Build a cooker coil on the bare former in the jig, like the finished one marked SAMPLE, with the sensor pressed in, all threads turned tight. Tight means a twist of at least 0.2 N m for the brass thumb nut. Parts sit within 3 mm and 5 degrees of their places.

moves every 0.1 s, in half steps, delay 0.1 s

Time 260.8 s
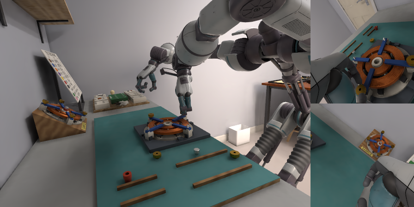C514 R487548514500600499412500453017t524532633i526585635m509555592e575494623 L529562436500600500497500600013t524466633i526418636m509446593e565464367

L502500502500480500500e508410561
L500498502500480498500e518370596
L500498500500478498500e524374608
L498496498500476500500e524404595
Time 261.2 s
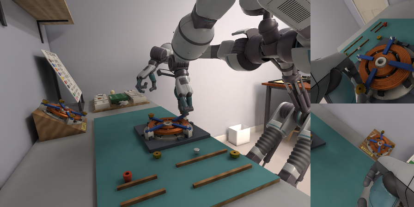C514 R487548514500600499412500453017t524532633i526585635m509555592e575494622 L530562436501600500483500598013t524466633i526418636m509446593e568442384

L500498498500464500500e526414609
L500498498500454500500e528418629
L498496500500464500500e520448596
hold
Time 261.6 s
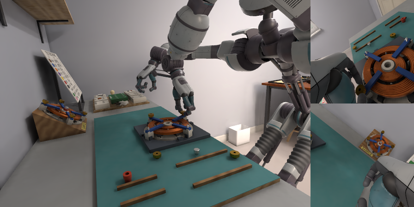C514 R487548514500600499412500453017t524532633i526585635m509555592e575494622 L529562436500600500457500590014t524466633i526418636m509446593e573427406

hold
L499500496
hold
hold
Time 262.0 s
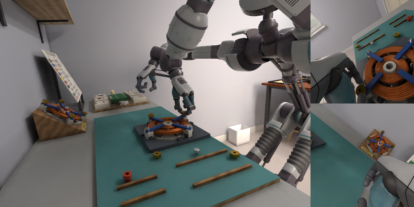C514 R487548514500600499412500453017t524532633i526585635m509555592e575494622 L529562436500600500456500590014t524466633i526418636m509446593e573427407

L500500502
L500500502
hold
hold
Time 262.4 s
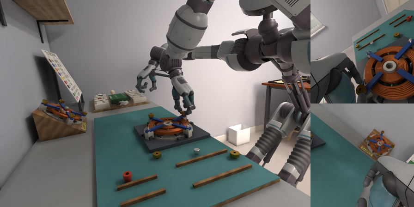C514 R487548514500600499412499453017t524532633i526585635m509555592e575494623 L530562436500600500456500590013t524466633i526418636m509446593e573427407

hold
L500500502t500499500i499502499
L500500502500502500500t500495500i500505500
L500500502500506500500i500505500e499502492
L500500500500514500500i501505500e497508480
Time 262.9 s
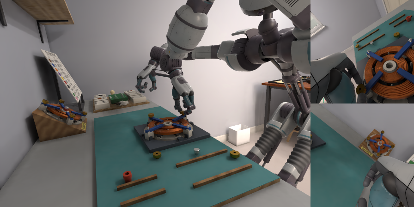C514 R487548514500600499412500453017t524532633i526585635m509555592e575494623 L530562436500600500457500590010t524463633i526420636m509446593e573427406

L500502498500534500500t501498498i501504497m500500499e494518450
L502502498500558500500t501493496i502509495m500500496e490536416
L502502498500582500500t501488494i502513493e488560378
L500502498502600500500m500500496e491590347
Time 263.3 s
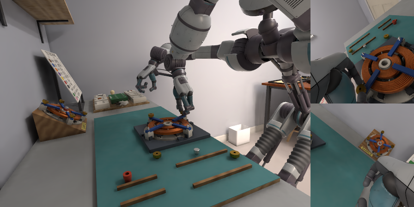C514 R487548514500600499412499453017t524532633i526585635m509555592e575494623 L530562436501600500487500599008t525462632i526422635m509446590e571434390

L498502500502612502500t501487495m500500496e499618326
L498502498503618504500i502513494m500500496e520614330
L498502498503620504500i502513495m500500496
L498502500502620502500m500500496e568520385
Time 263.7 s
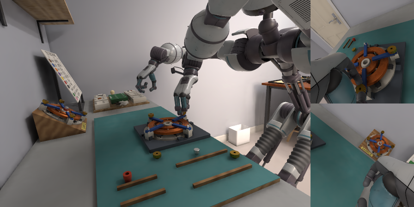C514 R487548514500600499412499453017t524532633i526585635m509555592e575494623 L529562436501600500562499578008t524462633i526422635m509446585e575453358

L498502500502620502500e582506393
L500502502502618500500m500500496
L500502502502610500500e582510407
L500502502504600499500e570502434
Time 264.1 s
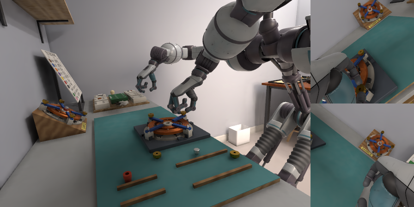C514 R487548514500600499412499453017t524532633i526585635m509555592e575494623 L529562436501600498600499505008t523462633i526422635m509446581e590454338

L500502502504590499500m500498498e556486458
L500502502504568499500
L500502502504546499500
L500502502504534499500e509476507
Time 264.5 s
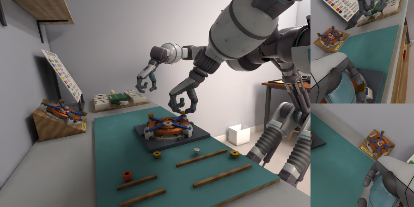C514 R487548514500600499412499453017t524532633i526585635m509555592e575494623 L529562436500600499587499450009t523462633i526422635m509444578e598451333

L502502502502532500500
L503502504500534500500
L500502502500534500500
L500502502500532500500e495480517
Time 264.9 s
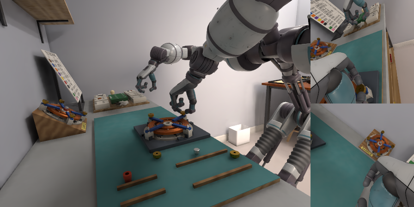C514 R487548514500600499412500453017t524532633i526585635m509555592e575494623 L529562436500600499572500431009t523462633i526422635m509444578e598443338

L500502502500532500500e498534478
L501502504502536500500e501586445
L500502502502538498500e502608437
L500502502502538498500
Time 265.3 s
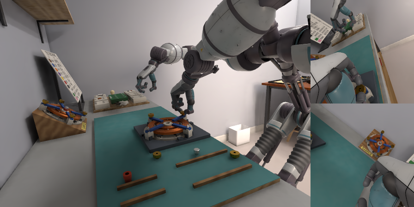C514 R487548514500600499412499453017t524532633i526585635m509555592e575494623 L528562436499600500553500415009t523462633i526423635m509444578e598456330

L501500504502538500500
L501500504502538500500
L501502504500546500500
L501502504500562498500e468574503
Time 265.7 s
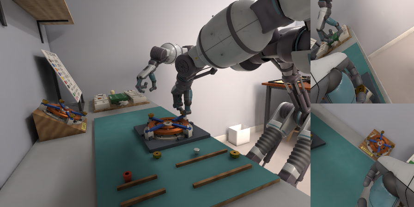C514 R487548514500600499412499453017t524532633i526585635m509555592e575494623 L528562436500600500528500404009t524463633i526423635m509444578e597473325

L501502504500576498500
L501502504500590498500e443562534
L503502504500606498500e424550557
L503502504500618498500e415536575
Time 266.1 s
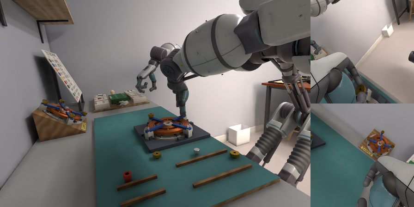C514 R487548514500600499412499453017t524532633i526585635m509555592e575494623 L529562436499600500471500404009t524463633i526423635m509444578e586486331

L503502504500622498500
L502502502498622498500e416510595
L502502502496622499500e425482598
L502502502496608499500e439474587
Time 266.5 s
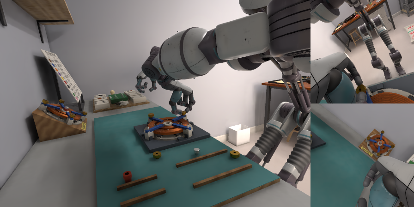C514 R487548514500600499412500453017t524532633i526585635m509555592e575494623 L529562436499600502408500461009t524463633i526423635m509444578e570488348

L502500502496586499500
L500500500496556499500e475488543
hold
hold
